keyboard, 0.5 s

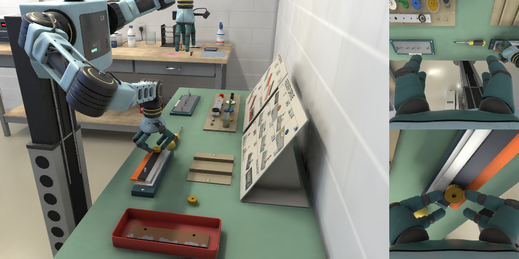R -137 534 995, 0 100 0, -88 0 -48, 31, tips 19 -24 109, 19 23 109, -19 24 109, -19 -23 109. L -34 222 1275, 0 100 0, -18 0 -98, 112, tips 19 66 131, 19 -66 131, -19 -66 131, -19 66 131. Base. Camera 577, 0 41 91, 100 0 0

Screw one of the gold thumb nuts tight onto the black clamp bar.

R> a6 s19 q64 x1
